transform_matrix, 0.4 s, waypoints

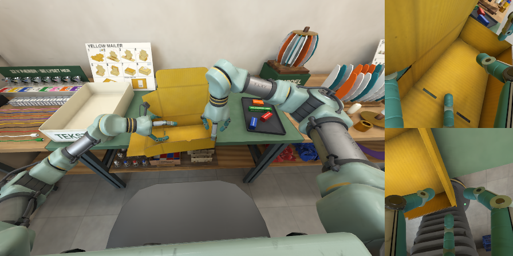R 455 -117 918, 0 -3 -100, -71 -70 2, 55, tips 0 -35 146, 31 18 146, -31 18 146. L 528 88 881, 35 -81 -46, -41 -58 70, 99, tips 0 58 147, 50 -29 147, -49 -29 146. Base. Camera 103 -4 1329, 67 -4 -74, -6 -100 0
right matrix: 0.704 -0.710 -0.002 0.455 -0.710 -0.703 -0.032 -0.117 0.021 0.024 -0.999 0.918; gripper: 0.055; thumb: 0.000 -0.035 0.146; index: 0.031 0.018 0.146; middle: -0.031 0.018 0.146
left matrix: 0.838 -0.415 0.354 0.528 0.057 -0.579 -0.813 0.088 0.542 0.702 -0.462 0.881; gripper: 0.099; thumb: 0.000 0.058 0.147; index: 0.050 -0.029 0.147; middle: -0.049 -0.029 0.146
base: 0.000 0.000 0.000

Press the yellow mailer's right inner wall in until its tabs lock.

right matrix: 0.995 -0.098 0.005 0.493 -0.098 -0.995 -0.007 -0.104 0.005 0.007 -1.000 0.927; thumb: 0.000 -0.036 0.146; middle: -0.031 0.018 0.147
left matrix: 0.831 -0.429 0.353 0.527 0.039 -0.589 -0.807 0.089 0.554 0.685 -0.472 0.869; gripper: 0.121; index: 0.048 -0.023 0.147; middle: -0.075 -0.059 0.135
